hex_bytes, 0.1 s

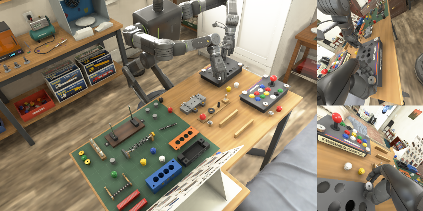R 270 872 1069, -1 100 0, 26 0 -96, 29, tips 15 25 125, 24 69 125, 7 69 126, -10 40 66, -21 39 59. L 339 873 1290, 0 100 0, 33 0 94, 29, tips 15 -25 124, 24 -69 125, 6 -69 125, -10 -40 66, -21 -39 60. Base. Camera 1735, -7 70 71, 99 10 0

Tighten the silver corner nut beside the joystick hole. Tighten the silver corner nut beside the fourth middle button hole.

8008008007FF7FB629B268008008008008008008008008008008008008008008008097FD8027FE7F8631B26800800800800800800800800800800800800800800800800800800
